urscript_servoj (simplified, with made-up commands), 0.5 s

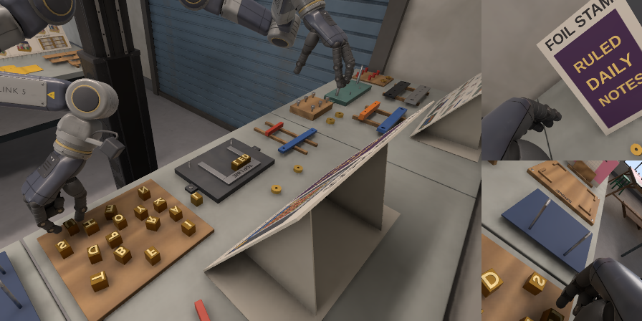R joints 72 69 -107 113 38 -109 133, 362 -372 889, 0 1 -100, -1 -100 -1, 12, tips 15 27 124, 15 66 125, 7 43 73, -10 41 65, -21 39 59. L joints 40 73 -57 100 48 -97 40, 543 187 1089, 0 0 -100, -100 0 0, 96, tips 15 12 123, 21 -106 124, 4 -106 125, -13 -107 122, -28 -104 102. Torso joints 605. Base. Camera 826 -433 1305, -51 63 -59, 75 66 5
right: servoj([1.2565, 1.2069, -1.8686, 1.9675, 0.6627, -1.9109, 2.3258])
right: rq_move(222)
right: set_thumb([0.015, 0.027, 0.124])
right: set_index([0.015, 0.066, 0.125])
right: set_middle([0.007, 0.043, 0.073])
right: set_ring([-0.010, 0.041, 0.065])
right: set_little([-0.021, 0.039, 0.059])
left: servoj([0.6996, 1.2685, -1.0023, 1.7484, 0.8362, -1.7010, 0.7043])
left: rq_move(0)
left: set_thumb([0.015, 0.012, 0.123])
left: set_index([0.021, -0.106, 0.124])
left: set_middle([0.004, -0.106, 0.125])
left: set_ring([-0.013, -0.107, 0.122])
left: set_little([-0.028, -0.104, 0.102])
set_torso([0.605])
set_base([0.000, 0.000, 0.0000])

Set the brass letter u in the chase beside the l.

right: servoj([1.4088, 1.3656, -1.9973, 2.1380, 0.5620, -1.5895, 2.0058])
right: set_middle([0.007, 0.043, 0.074])
right: set_ring([-0.010, 0.040, 0.066])
left: servoj([0.7007, 1.2669, -1.0033, 1.7505, 0.8350, -1.7006, 0.7050])
set_base([0.000, 0.000, 0.0001])
